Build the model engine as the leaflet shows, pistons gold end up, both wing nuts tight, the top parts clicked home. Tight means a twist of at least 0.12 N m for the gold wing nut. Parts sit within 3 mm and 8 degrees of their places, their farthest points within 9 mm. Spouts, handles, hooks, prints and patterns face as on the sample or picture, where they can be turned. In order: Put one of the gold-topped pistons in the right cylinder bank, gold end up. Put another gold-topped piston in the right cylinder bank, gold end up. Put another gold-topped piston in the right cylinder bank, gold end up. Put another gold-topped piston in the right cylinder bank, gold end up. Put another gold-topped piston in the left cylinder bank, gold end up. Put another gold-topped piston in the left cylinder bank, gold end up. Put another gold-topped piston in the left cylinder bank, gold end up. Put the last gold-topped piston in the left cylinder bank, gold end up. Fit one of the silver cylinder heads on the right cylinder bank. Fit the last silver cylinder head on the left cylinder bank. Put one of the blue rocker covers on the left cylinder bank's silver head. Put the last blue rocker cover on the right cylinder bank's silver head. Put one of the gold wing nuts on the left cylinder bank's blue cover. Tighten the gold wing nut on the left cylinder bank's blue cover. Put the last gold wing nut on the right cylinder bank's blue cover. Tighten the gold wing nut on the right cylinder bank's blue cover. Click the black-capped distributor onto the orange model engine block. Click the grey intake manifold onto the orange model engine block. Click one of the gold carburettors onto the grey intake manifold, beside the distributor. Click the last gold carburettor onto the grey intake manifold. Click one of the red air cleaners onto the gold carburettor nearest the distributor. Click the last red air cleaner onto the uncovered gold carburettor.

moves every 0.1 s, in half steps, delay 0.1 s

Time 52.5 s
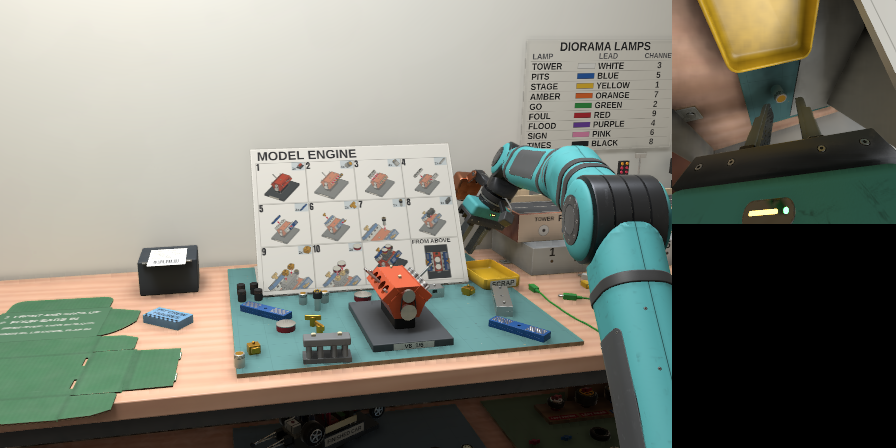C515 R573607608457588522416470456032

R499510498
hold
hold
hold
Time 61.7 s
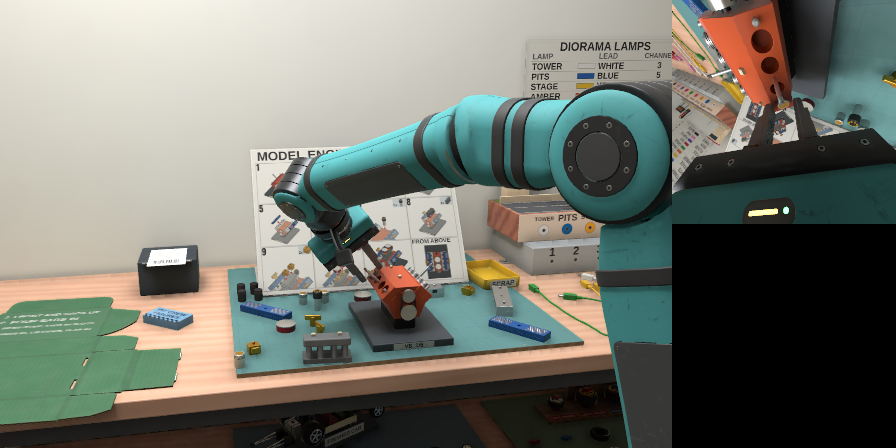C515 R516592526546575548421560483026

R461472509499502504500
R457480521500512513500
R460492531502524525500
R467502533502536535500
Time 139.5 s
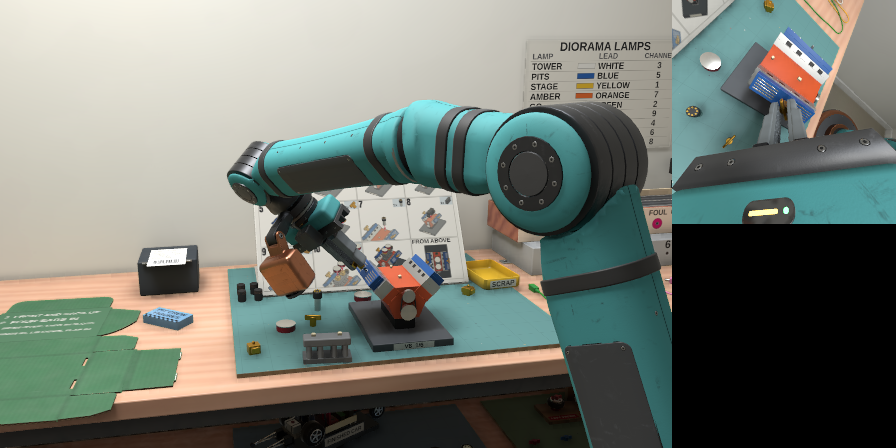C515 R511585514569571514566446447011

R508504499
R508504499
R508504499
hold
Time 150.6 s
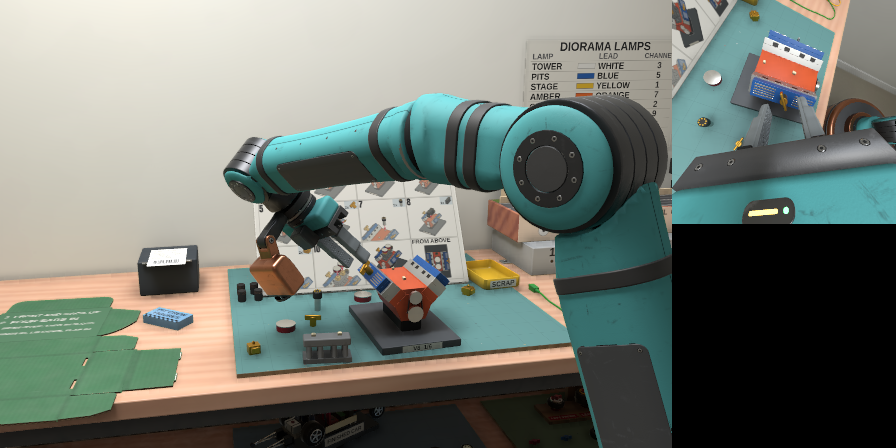C515 R510582510569570518558462428037

hold
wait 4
R506502498
R508506499
R516514503
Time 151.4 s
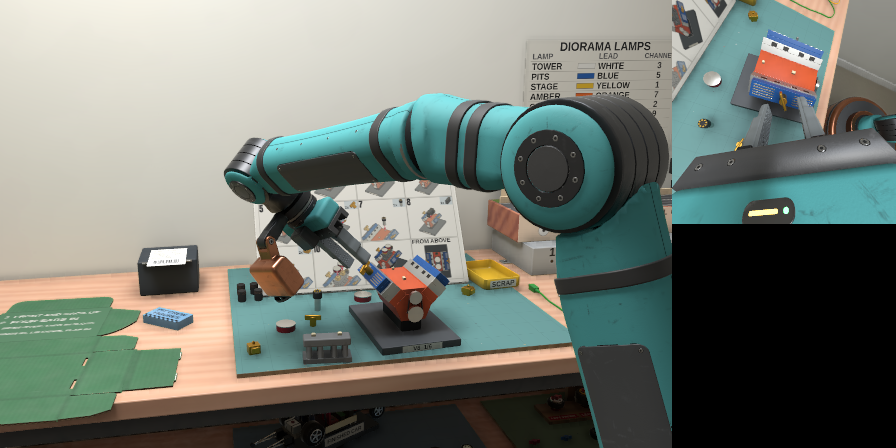C515 R511582510569570518557462427037

R520518504
R522518503
R518512502
R511506500
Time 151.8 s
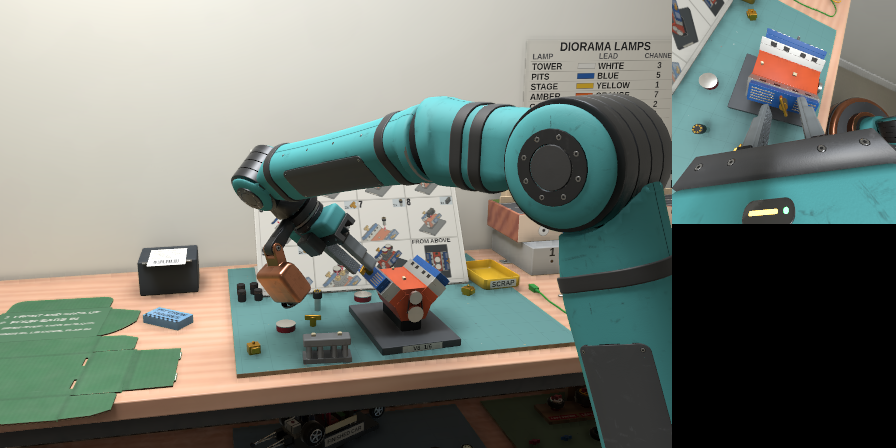C515 R514585511569570518557462427037

hold
hold
R501496497500500500463
hold
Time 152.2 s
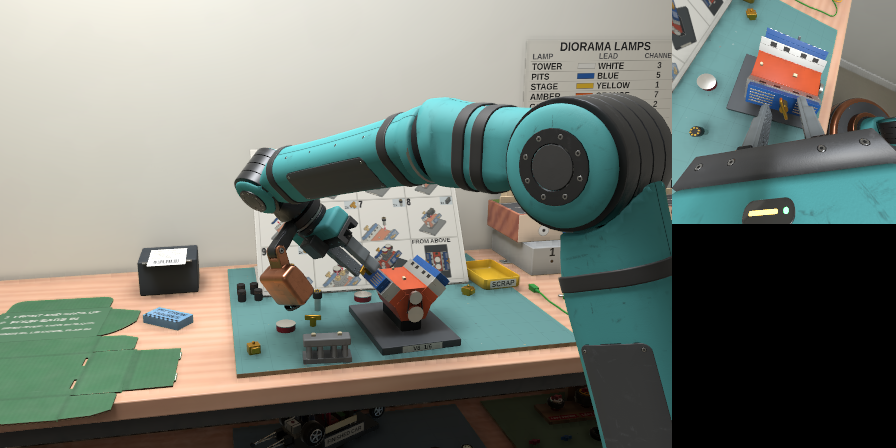C515 R514586511569570518557462427033

hold
hold
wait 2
R503496497532532508500
R503496497563564516500
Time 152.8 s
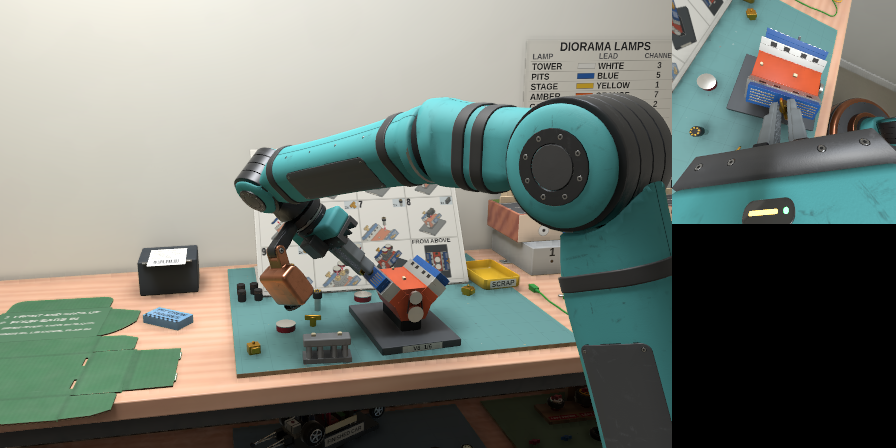C515 R514586511569570518557462427011

R503496497591590523500
R503496497600600525500
R503496497602604526500
R501496497500500500500
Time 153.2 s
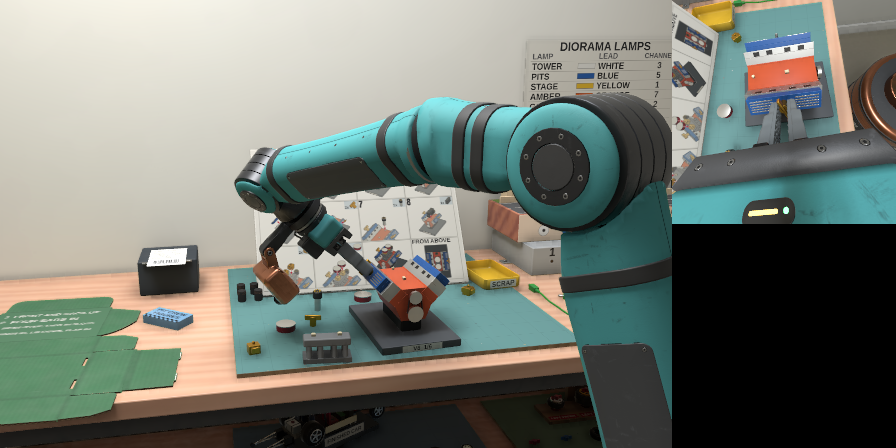C515 R514586511568571518525501403011

hold
hold
hold
R501498497
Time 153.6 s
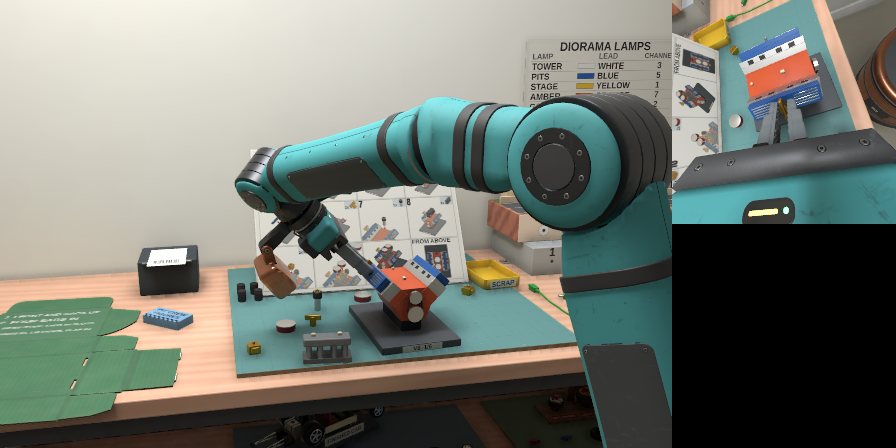C515 R514586511568571519521506402011

hold
R501498497507506502500
R501498497519520506500
R501498497522524507500
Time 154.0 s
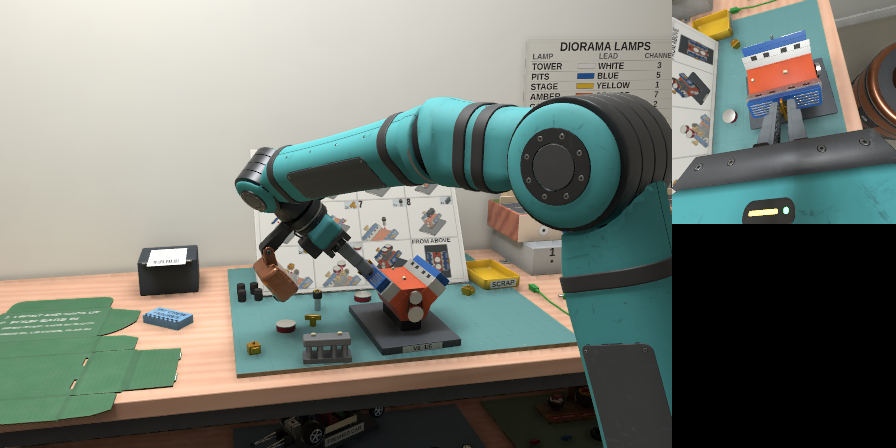C515 R514586511569570518525501403011

R501498497517518505500
hold
hold
hold
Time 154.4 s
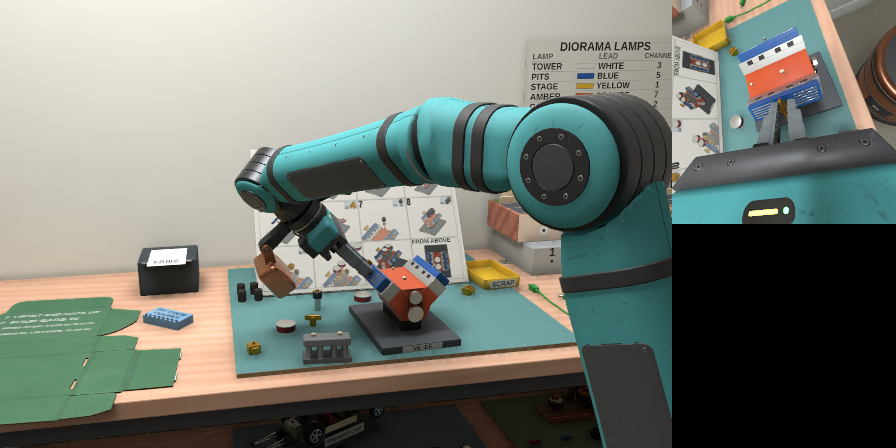C515 R514586511568571518515511402011

R501496497503504501500
R501496497517516505500
R501496497528528507500
R501496497525526506500
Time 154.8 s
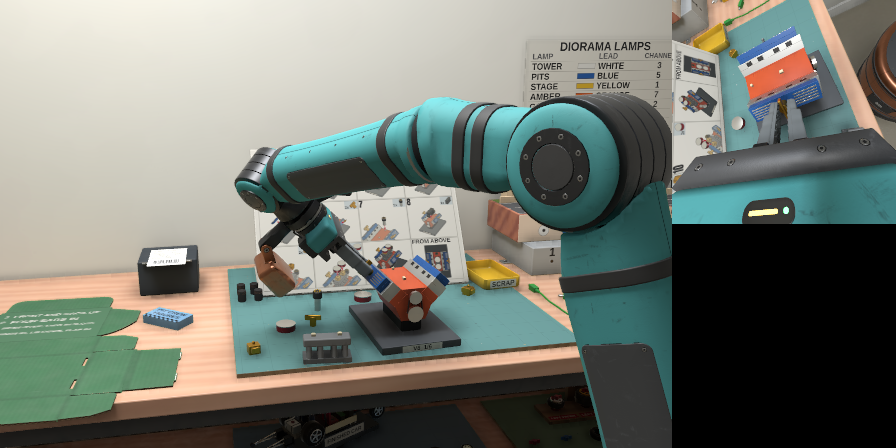C515 R514586511568571518510515402011

hold
hold
R501498497504504501500
hold
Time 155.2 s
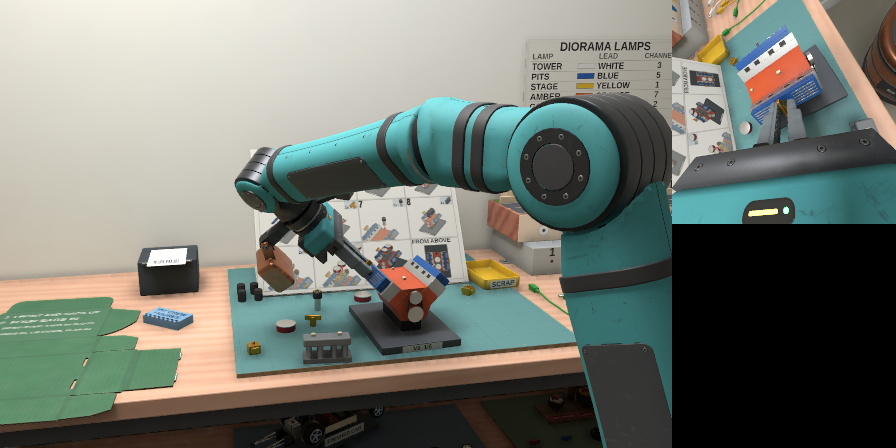C515 R514586511568571518502523403011

hold
R501498497503502501510
hold
hold
hold
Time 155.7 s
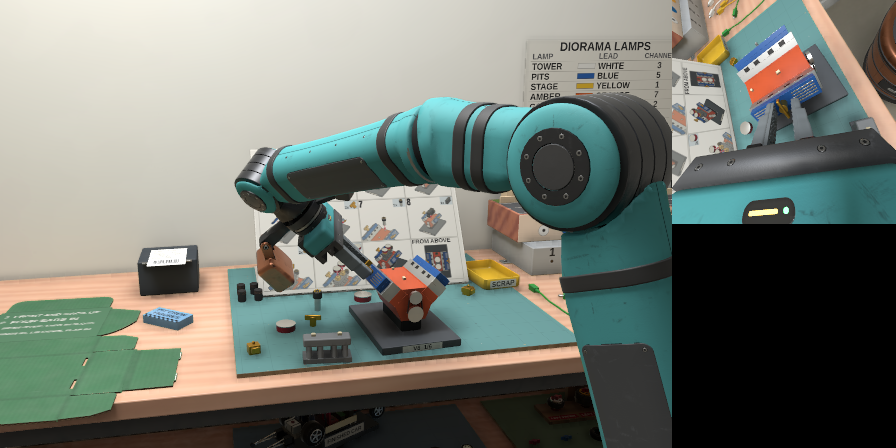C515 R514586511568571518501524403021

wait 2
R497488497502502499500
R489480493504504501500
R474468492
R461462492
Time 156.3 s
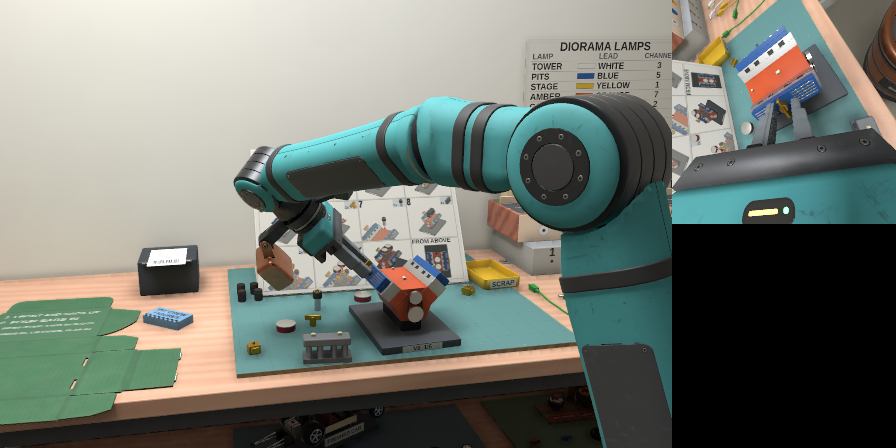C515 R514585511568571518500525403021

R449472501498500505500
R442490510496500512503
R440516521488500527500
R442536529482500540504
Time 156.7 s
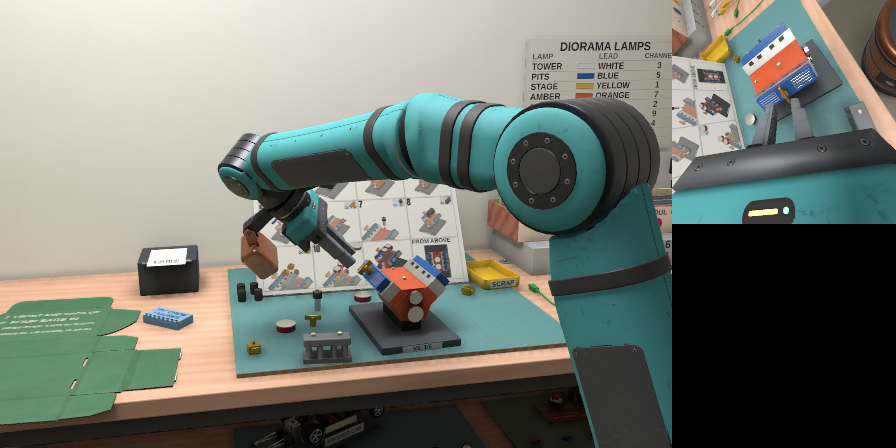C515 R506581511567572518499525403021

R445552532477500550500
R450564532477498555500
R456568526477498557500
R464570519479498554504
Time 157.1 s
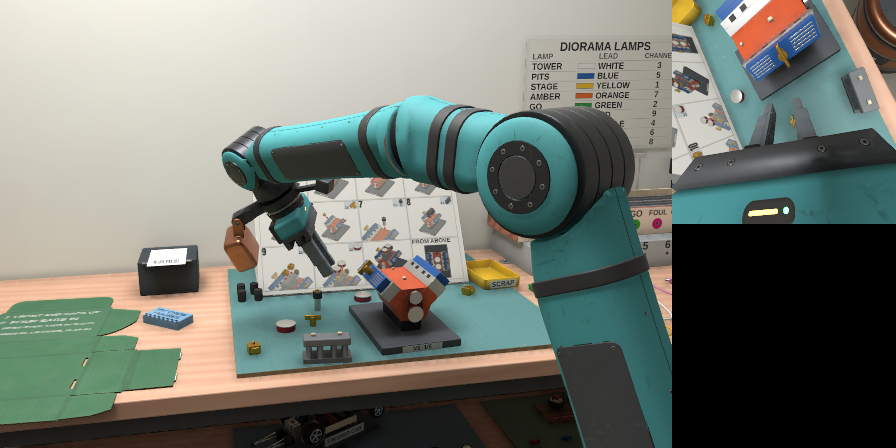C515 R497589516548587509494514401025

R474570511484498544500
R483568506490500531500
R490556501494500519500
R496538499
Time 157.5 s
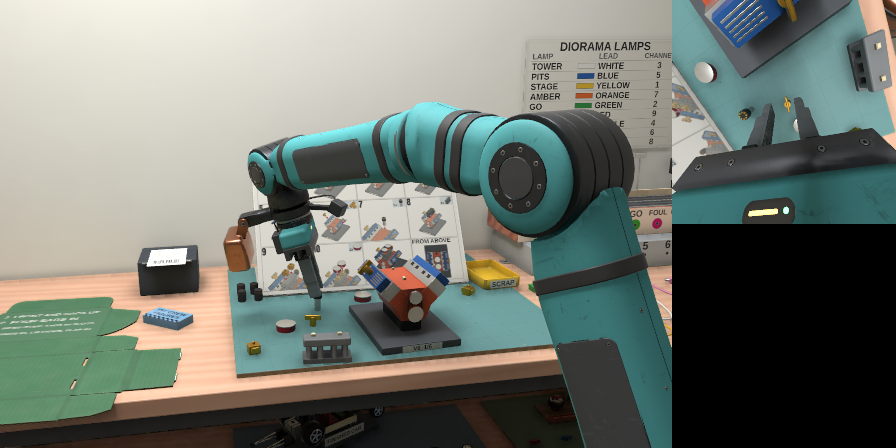C515 R492600518525597500494502400029

R500520500
hold
hold
hold
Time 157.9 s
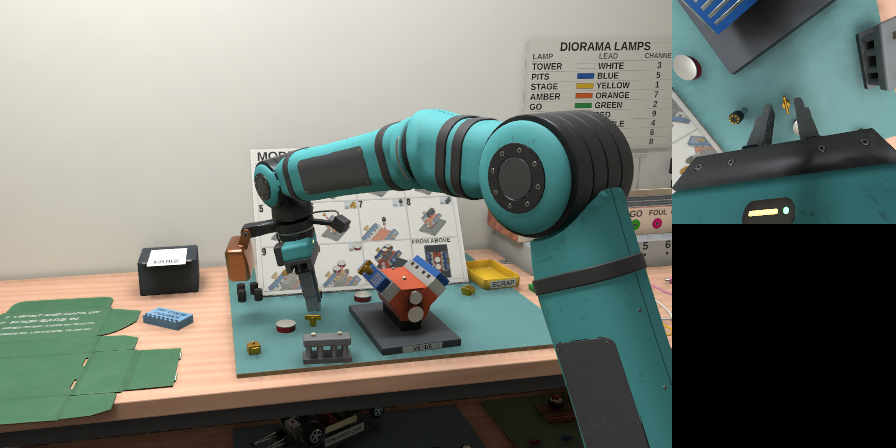C515 R491605519521598499493500400029

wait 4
R501504496
R501512496
R501524496500498500500
R501530497
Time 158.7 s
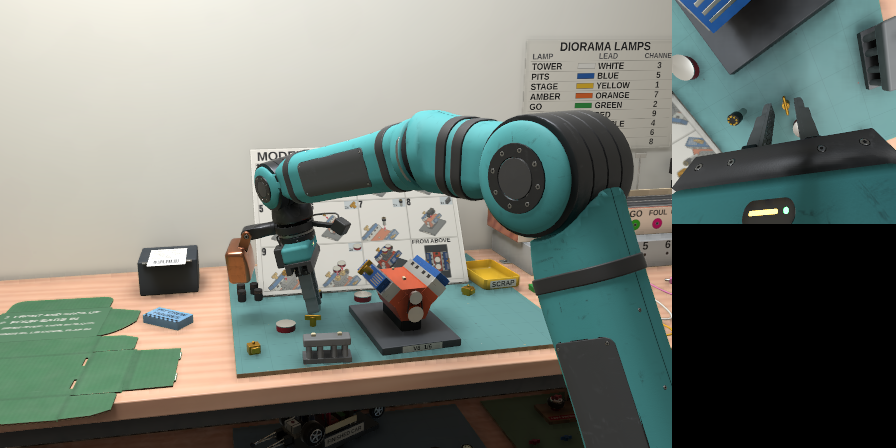C515 R491607519521598499493500400029

R501530497
R503524497
hold
R501504497
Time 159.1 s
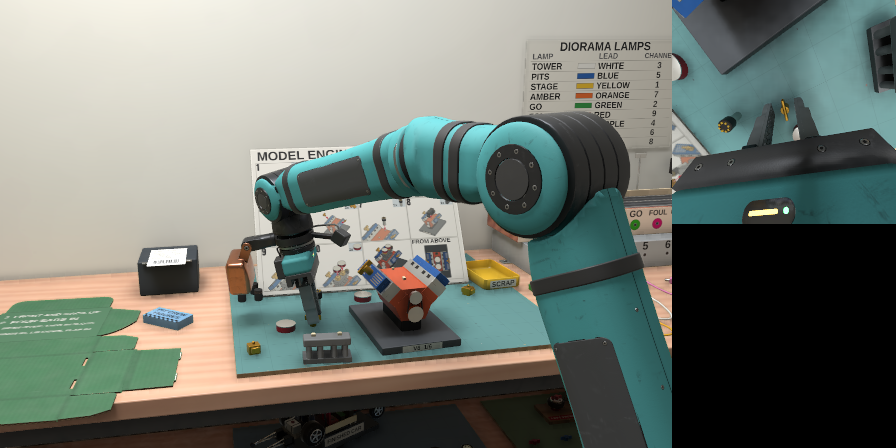C515 R491612518521598499494500400029

hold
R501498497500500500471
hold
hold
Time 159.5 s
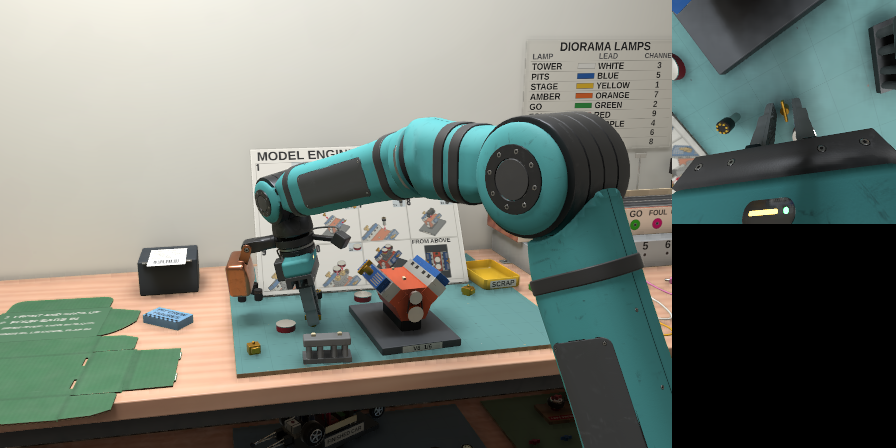C515 R491612518521598499494500400013

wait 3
R501488497
R501476497
R504452499
R508428497501500502500
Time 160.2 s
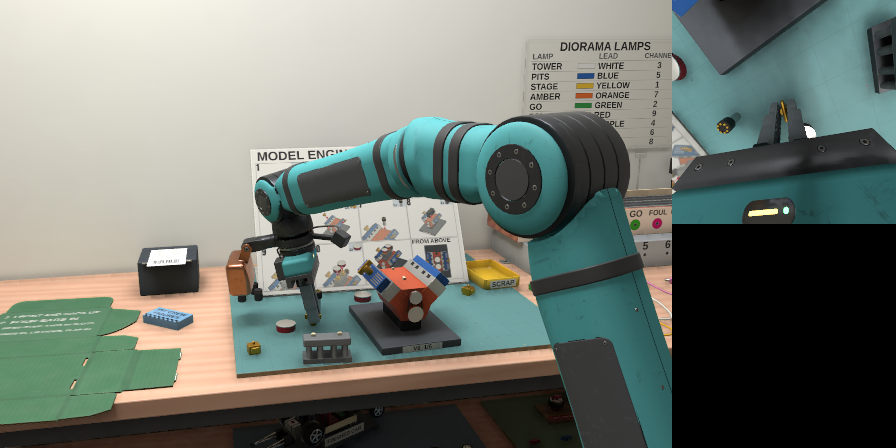C515 R491611518521598499494500400011

R519402500500500506500
R534382499496502514500
R552374499492502526500
R570374499489502536500
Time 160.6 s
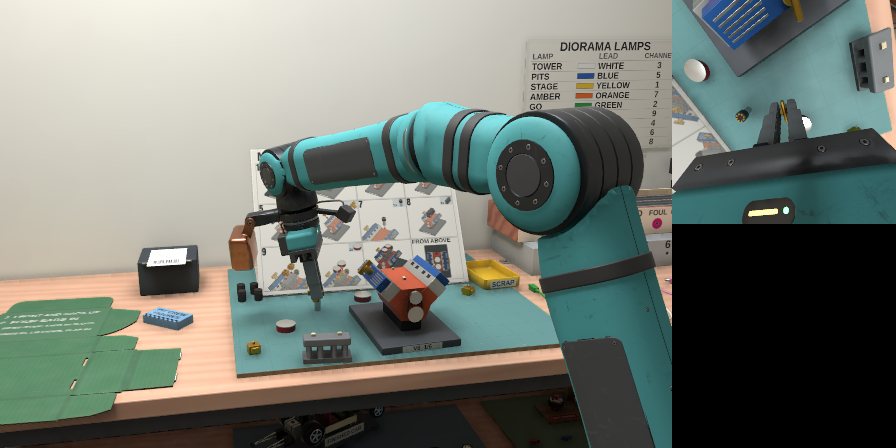C515 R493598518518598498494499400011

R589380499488502544500
R599390499487502547500
R612404499487502549500
R619422501487502549500
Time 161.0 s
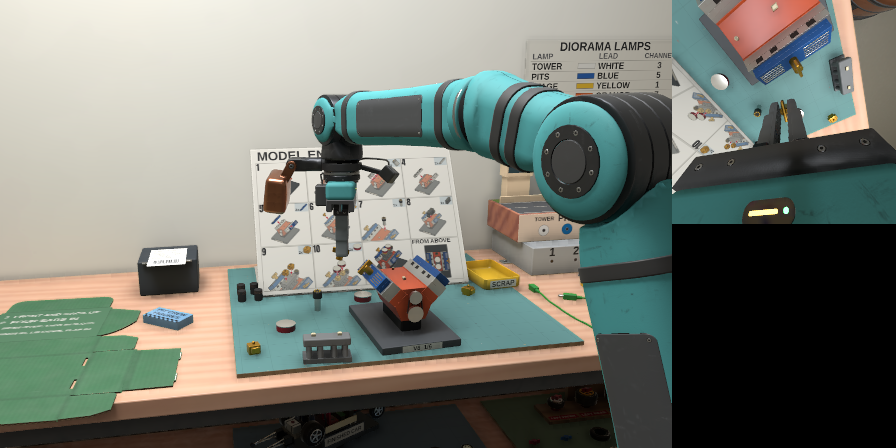C515 R505579519497600492494491401011

R625448501487502547500
R628472502488500544500
R626502503488500544500
R623524502489502542500
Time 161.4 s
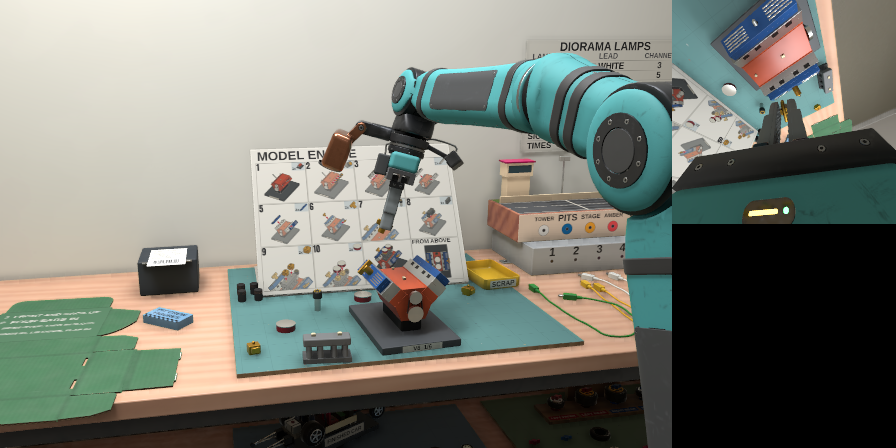C515 R525570519471594485497483402011

R614542500491502535500
R601552499494502525500
R575558497497500516500
R547558494
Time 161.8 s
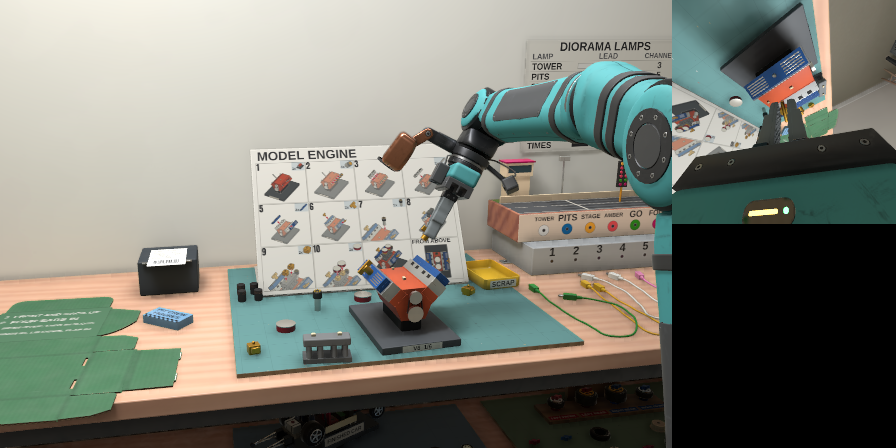C515 R543575520451585480500477403011

R519546493499500503500
R502532493
R494516496
hold
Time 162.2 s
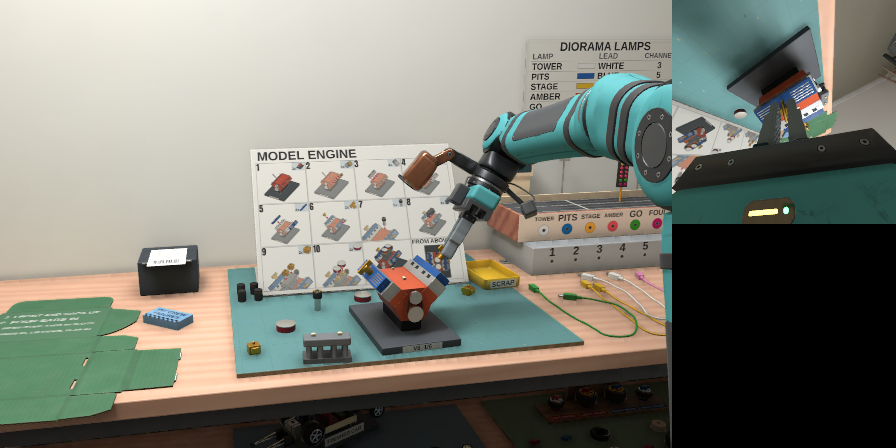C515 R548583520448583479501476403011

R499500496
hold
hold
hold
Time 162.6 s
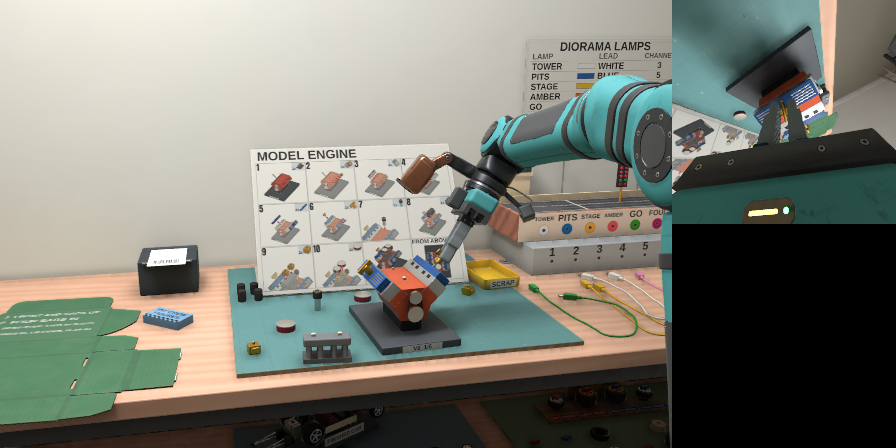C515 R548585519449583479501476403011

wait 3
R499498498
R499500498
R497502499
R495504498
R492506496
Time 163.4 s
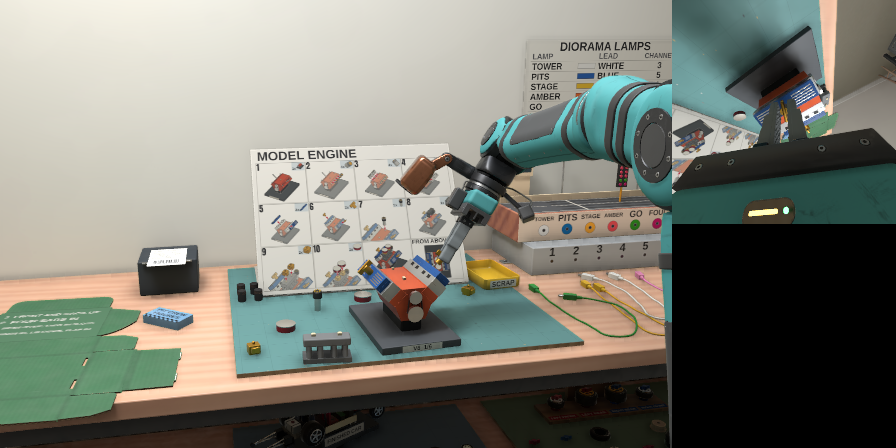C515 R547585519449583479501476403011

R492506496
R494504496
hold
R501498497
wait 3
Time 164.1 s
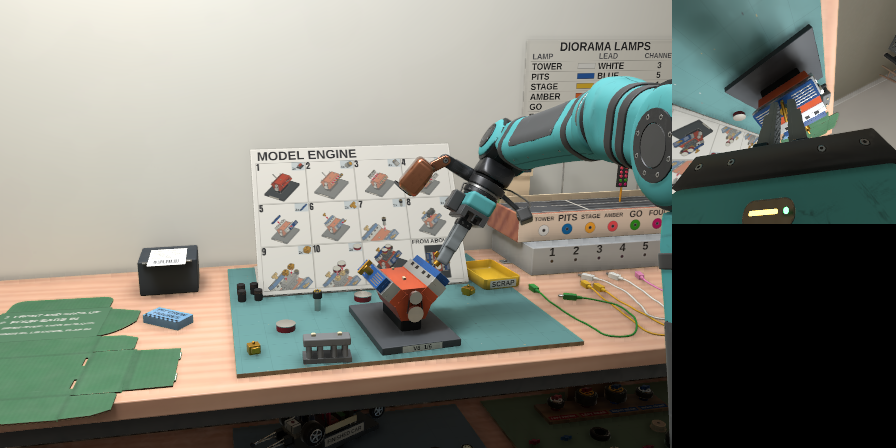C515 R547586519448583479501476403011

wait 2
R501496497
R504494499
hold
R504494501
R502496499
R499500498
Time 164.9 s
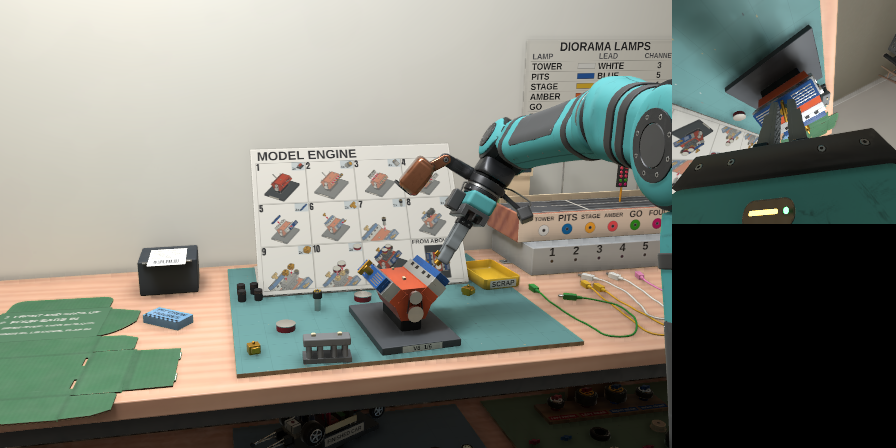C515 R547585519449583479501476403011

R497502497
R494506496
R492504496
R494504496
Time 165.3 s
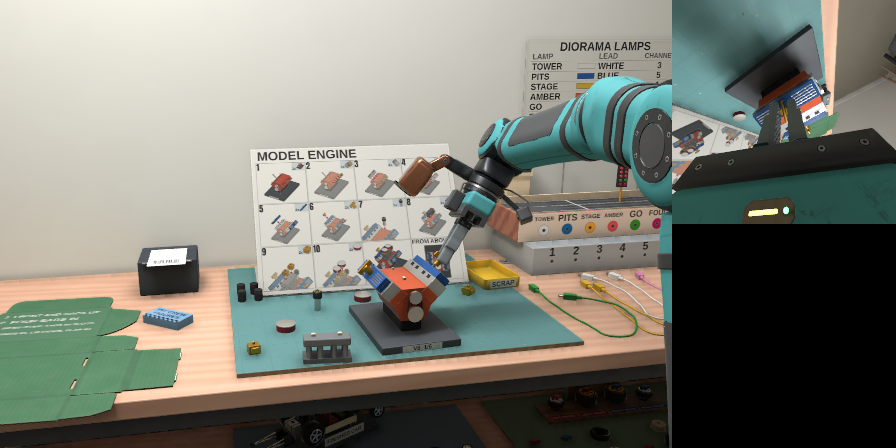C515 R547586519449583479501476403011

R501498497
hold
hold
hold
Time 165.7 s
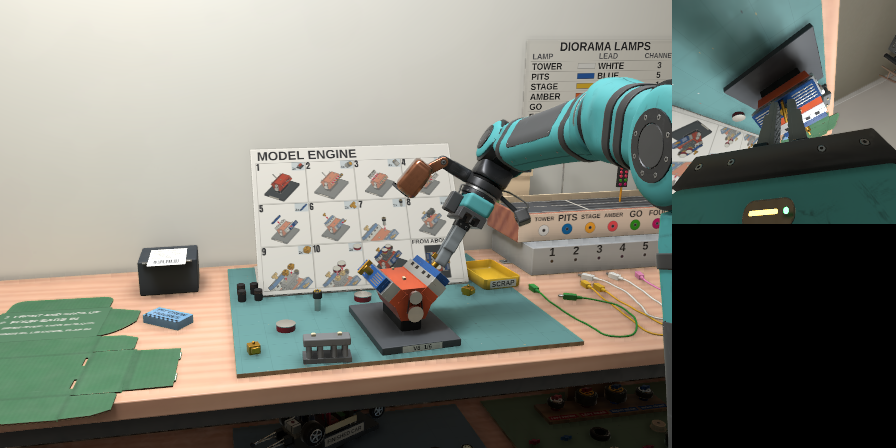C515 R546586519449583479501476403011

hold
hold
R502496499498502501500
R499498498489510498500
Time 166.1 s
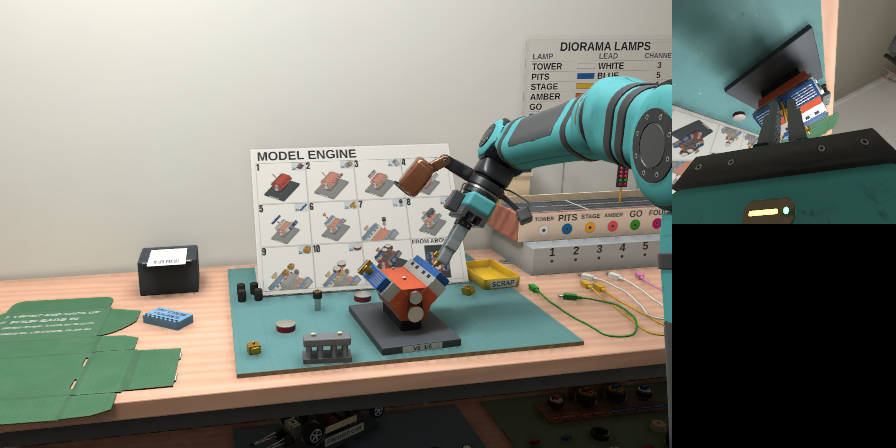C515 R547586519449583479501476403011

R499498496479520495500
R498500494470530492500
R498500494468534492500
R498498494467536490500
